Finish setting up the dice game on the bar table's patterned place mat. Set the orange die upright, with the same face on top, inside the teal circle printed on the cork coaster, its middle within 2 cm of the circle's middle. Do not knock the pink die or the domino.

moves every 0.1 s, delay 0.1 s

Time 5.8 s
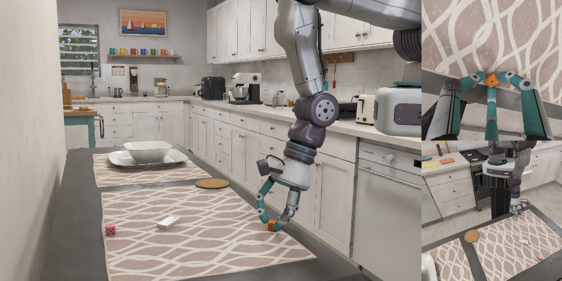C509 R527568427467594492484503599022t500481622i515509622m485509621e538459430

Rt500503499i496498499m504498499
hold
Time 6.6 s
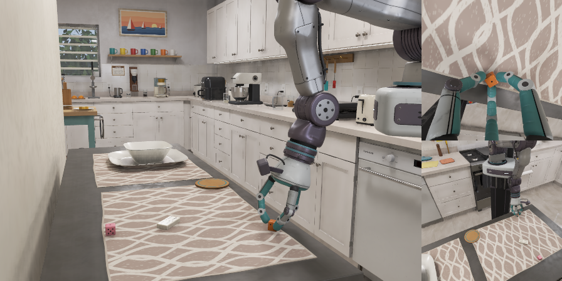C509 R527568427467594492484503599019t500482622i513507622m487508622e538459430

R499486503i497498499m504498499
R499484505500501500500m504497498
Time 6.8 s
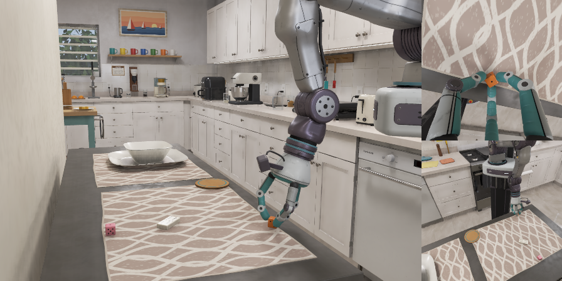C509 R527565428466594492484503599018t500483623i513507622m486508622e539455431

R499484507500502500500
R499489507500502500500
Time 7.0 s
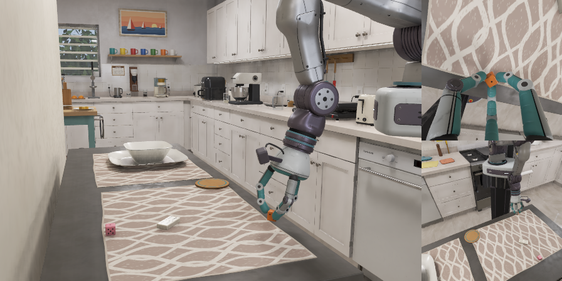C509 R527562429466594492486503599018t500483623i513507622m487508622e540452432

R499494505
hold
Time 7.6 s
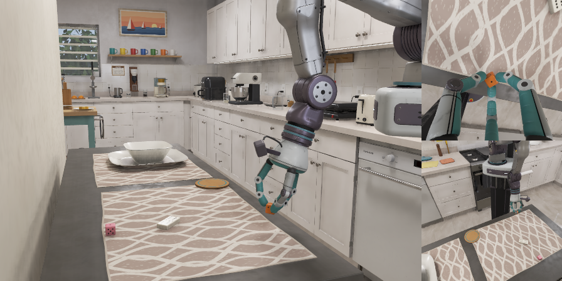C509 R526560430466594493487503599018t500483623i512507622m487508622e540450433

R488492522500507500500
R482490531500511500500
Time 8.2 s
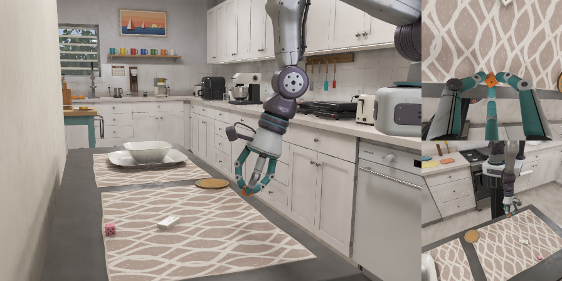C509 R514555449465594501511503599017t500483622i512507622m487508622e541446449

R478497550500513500500
R481498551500513500500
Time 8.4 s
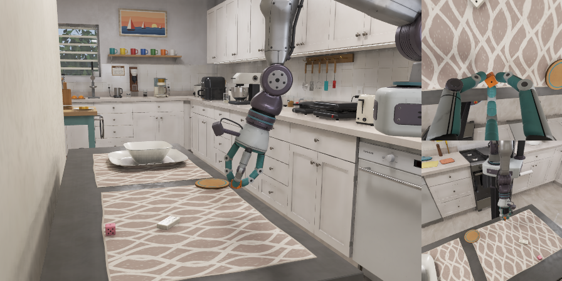C509 R510555456466594503519503598017t500483622i512507622m487508622e541446452

R483499551500513501500
R485501552500512501500
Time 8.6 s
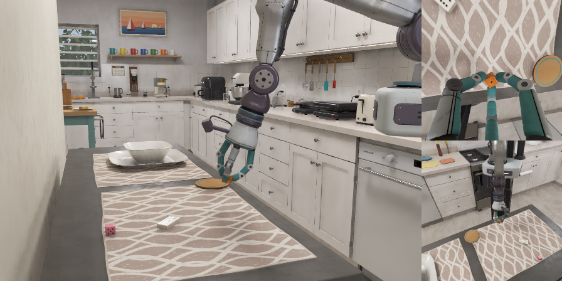C509 R506555466467594506528503596017t500483622i512507622m487508622e541446459

R487503552500511501500
R489504553500511500500
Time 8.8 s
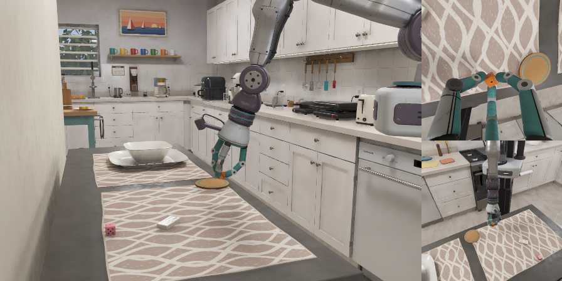C509 R501555479467594510538503593017t500483622i512507622m487508622e542449467

R491506553500511500500
R494509553500511501500
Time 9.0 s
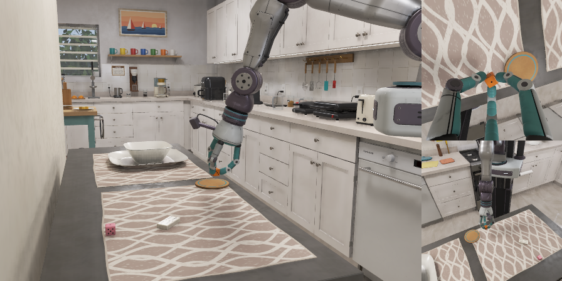C509 R499556490469594512545503589017t500483622i512507622m487508622e542453473

R496512548501510501500
R498514541501508501500
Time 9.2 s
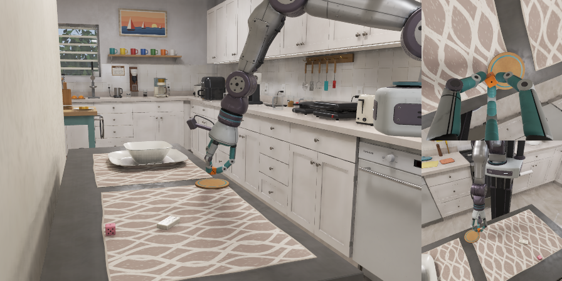C509 R498558497469594514550503586017t500483622i512507622m487508622e543455476

R499514531500506501500
R500513520
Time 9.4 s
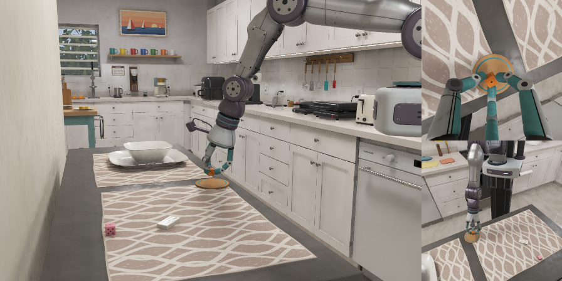C509 R497562506470594516555503583017t500483622i512507622m487508622e543462482

R501509511500502500500
R501505505m505496498
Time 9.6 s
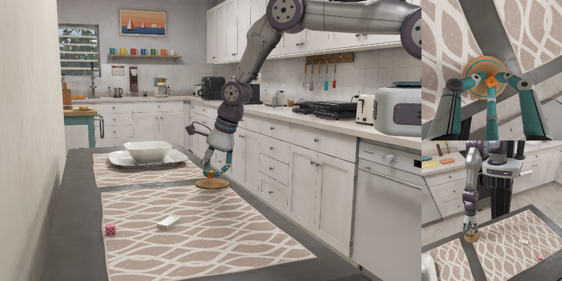C509 R497564508470594517556503583017t500483622i512507622m487508622e543463483

R501502502501500501500
Rm505496498
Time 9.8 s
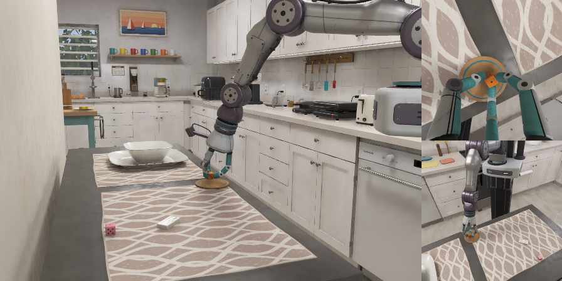C509 R496565509470594517557503582017t500483622i512507622m487508622e543465483

R502500501m505496498
R502499501500500500500m505496498
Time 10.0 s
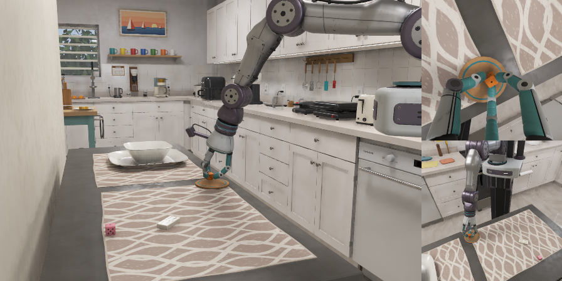C509 R496565509470594517556503582017t500483622i512507622m487508622e543465483

Rm505496498
R502498499m505496497
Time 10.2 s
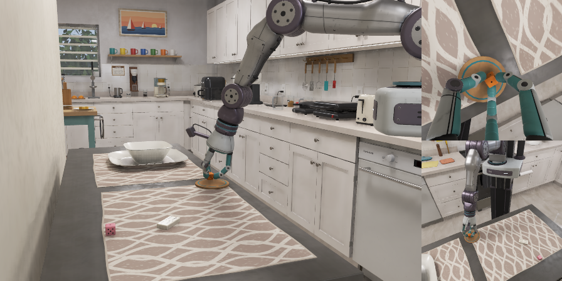C509 R497565509470594517556503582017t500483622i512507622m487508622e543465484

R503497497m505496497
R504496495500499500500m505496497
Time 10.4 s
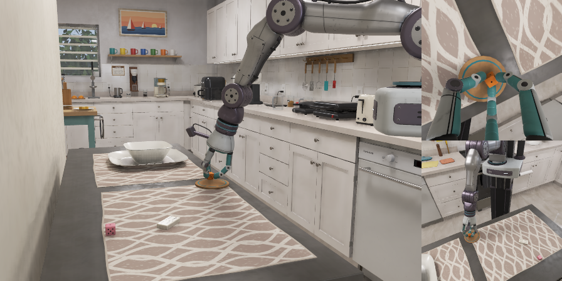C509 R497564509470594517556503582017t500483622i512507622m487507622e543464483

R505497493500499499500m504496498
R505500493499499499500m504496498
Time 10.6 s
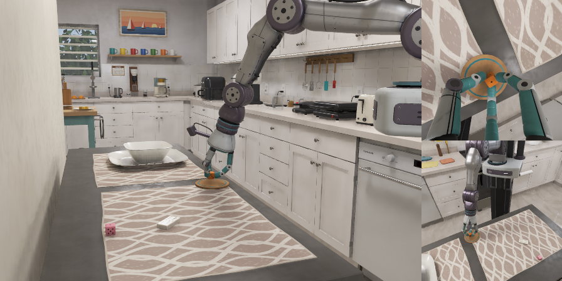C509 R498564507470594517556503583017t500483622i512507622m487507622e543463483

R504502495m505495497
R503502498m505495497
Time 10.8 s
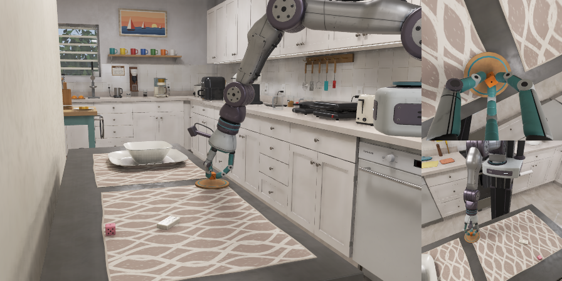C509 R498564506470594516555503583017t500483622i512507622m487508622e543463482

Ri497498499m505495497
Rm505495497
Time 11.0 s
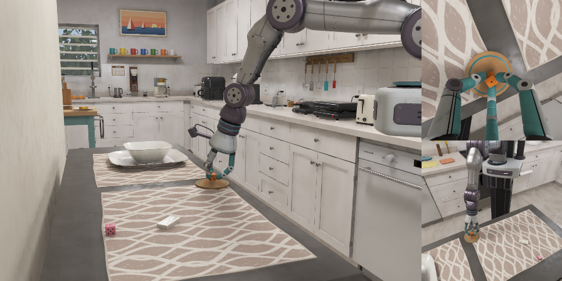C509 R498565506470594516555503583017t500483622i512507622m487507622e543463482

Rm505495497
Rm505495497
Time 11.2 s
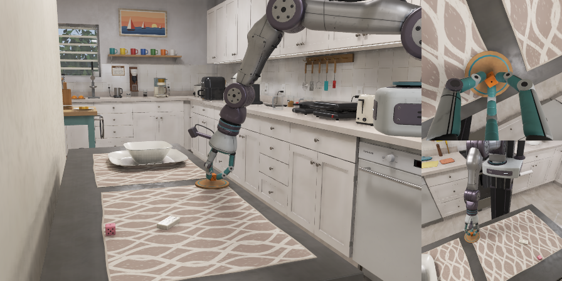C509 R499565506470594516555503583017t500483622i512507622m487507622e543463482

Rm505495497
Rm505495497
R502502500m505495497
R502503500m505495497
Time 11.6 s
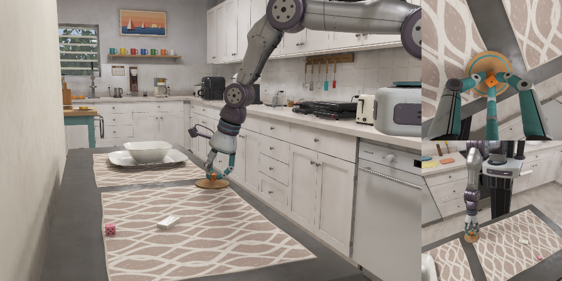C509 R498565506470594516555503583017t500483622i512507622m487507622e543463482

R501503500m505495497
R501502500m505495497
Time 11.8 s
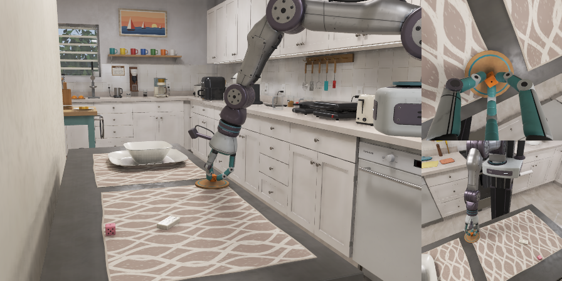C509 R499566506471594516555503583017t500483622i512507622m487507622e543464482

R501502500m505495497
R501502501m505495497
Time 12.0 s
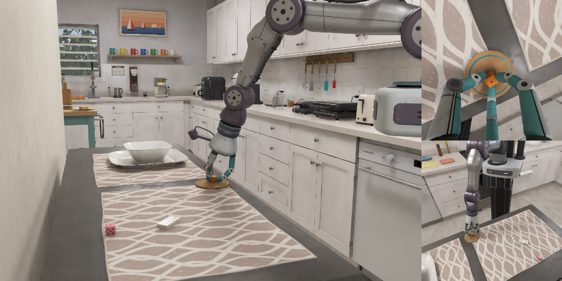C509 R499566506471594516555503583017t500483622i512507622m487507622e543465482

R501503501m504495497
R502499500m504495497
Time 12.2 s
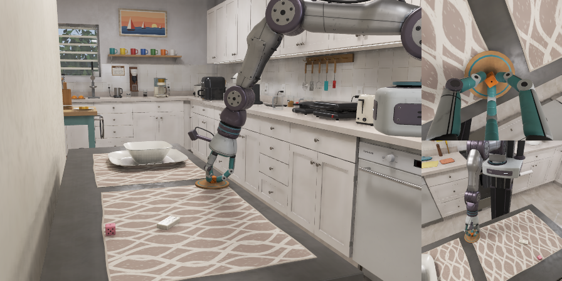C509 R498567506470594516555503583017t500483622i513507622m488507622e543465482

Rm504496498
Ri497497498m503496498
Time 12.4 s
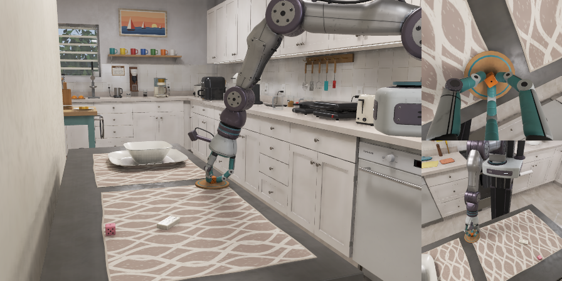C509 R499566506470594516555503583017t500482622i512507622m488507621e543465482

Ri497497499m504495498
R501499501i497497499m504495498
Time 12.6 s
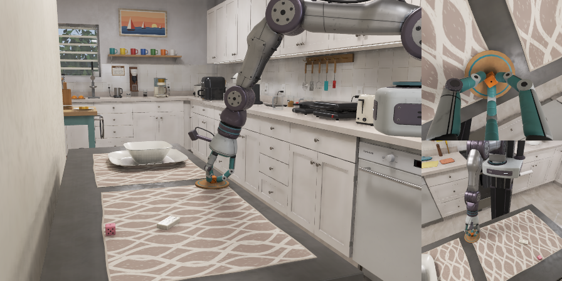C509 R499566506470594516555503583017t500482622i512507622m487507621e543465482

Ri498497499m504495498
Rt500503499i499499499m502497499
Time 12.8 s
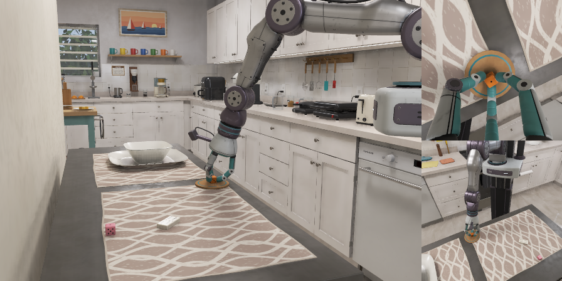C509 R499566506470594516555503583017t500482622i512507622m487507622e543465482

Rt500501500i500500499m500499500
R501498500t500498500i501501500m499501500
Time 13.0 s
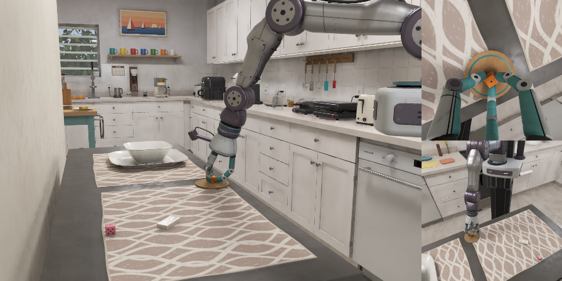C509 R499566506470594516555503583018t500482622i512507622m487507622e543465482

Rt500497500i503502500m497502500
hold
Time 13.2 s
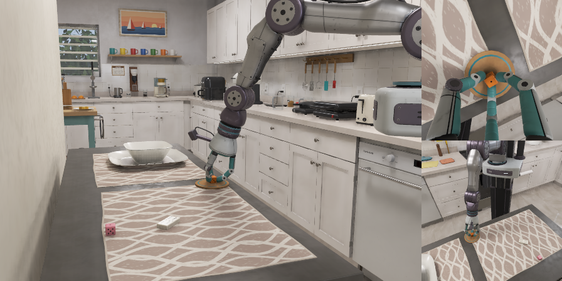C509 R498566506470594516555503583020t500481623i513508622m486508622e543465482

Ri502501500
Ri503502500m498501500
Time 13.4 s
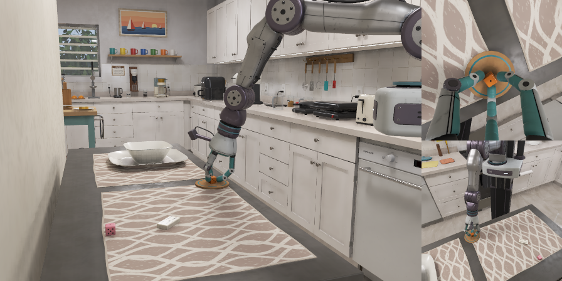C509 R498566506470594516555503583024t500479623i515509622m484509622e543465482

Ri503502501m497502501
R502498501t500496501i506504501m494503501
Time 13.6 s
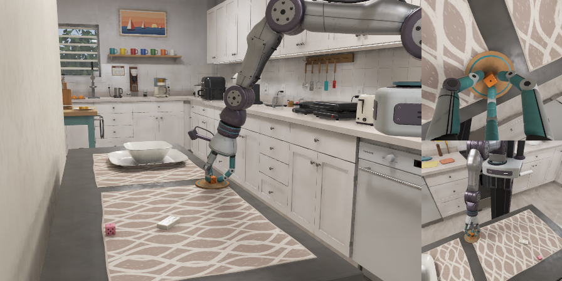C509 R498566506470594516555503583026t500479623i517510622m483510622e543465482

R502496501
R502492500t500491500i508505500m492505500
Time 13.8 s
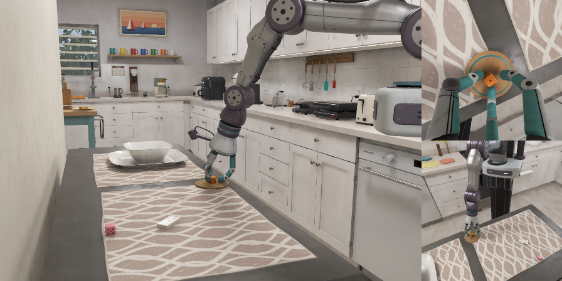C509 R498565506470594516555503583034t500476623i520512623m480512623e543464482

R502486500t500493500m494504500
R504479499t500491500i508505500m492505500
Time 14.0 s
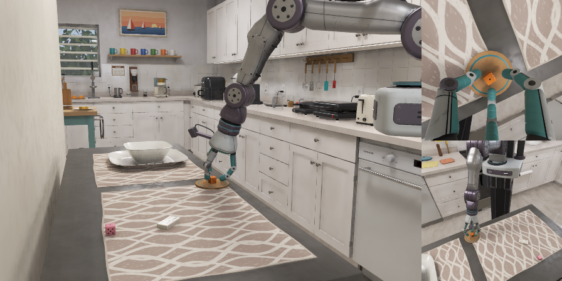C509 R499563506470594516555503583043t500471623i524514623m476514623e543462482

R507472498t500493500i506504500m493504500
R509470496t500491500i508505500m492505500
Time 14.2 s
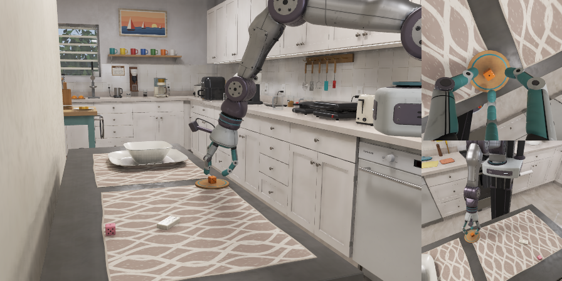C509 R499559505470594516555503583050t500468623i528516623m473516623e544459482

R510473496t500494500
R510479496t500494500i506503500m495503500
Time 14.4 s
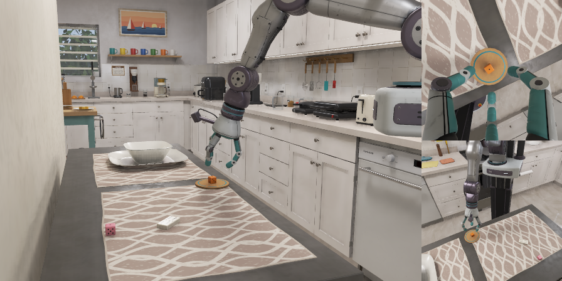C509 R502552504470594516555503583062t500461623i533519623m467519623e546451480

R508485497t500497500
R505491498
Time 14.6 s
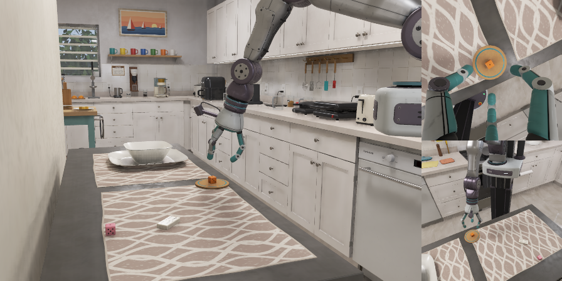C509 R503549503470594516555503583067t500459623i535520623m466520623e547449480

R503496500
hold
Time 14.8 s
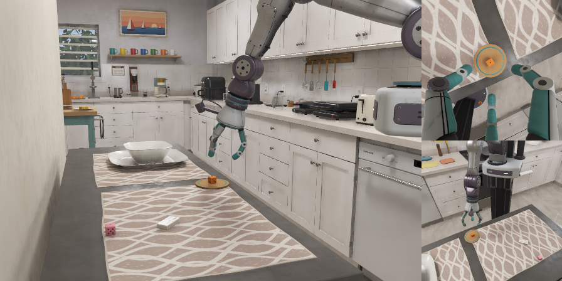C509 R503548503470594516555503583069t500459623i536521623m465520623e548447479

hold
hold
hold
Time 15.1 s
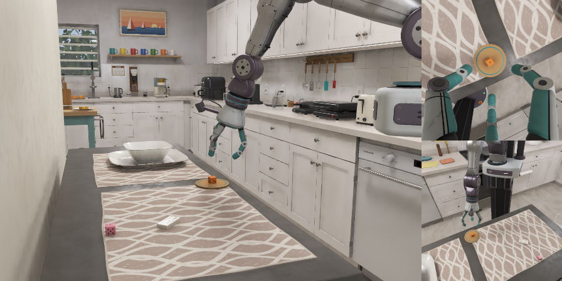C509 R503548503470594516555503583069t500459623i536521623m465520623e548447479

hold
R502499499
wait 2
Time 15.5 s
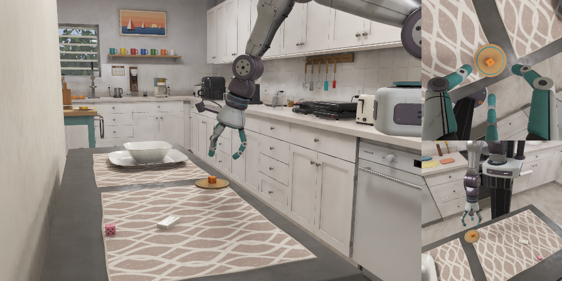C509 R504548503470594516555503583069t500459623i536521623m465520623e548446479

hold
hold
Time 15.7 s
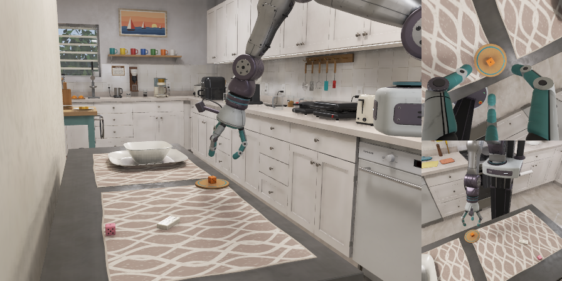C509 R504548503470594516555503583069t500459623i536521623m465520623e548446479

hold
hold
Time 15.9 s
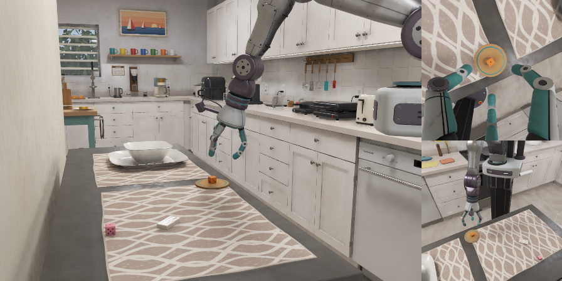C509 R504548503470594516555503583069t500459623i536521623m465520623e548446479

hold
hold
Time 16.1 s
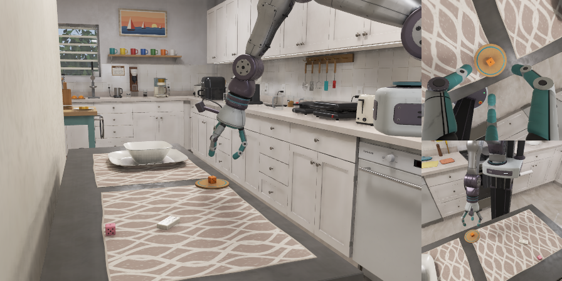C509 R504548503470594516555503583069t500459623i536521623m465520623e548446479

hold
hold
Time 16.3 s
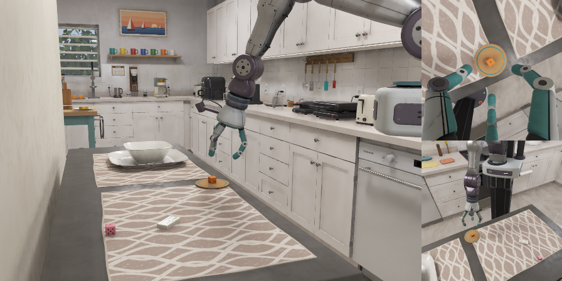C509 R504548503470594516555503583069t500459623i536521623m465520623e548446479

done
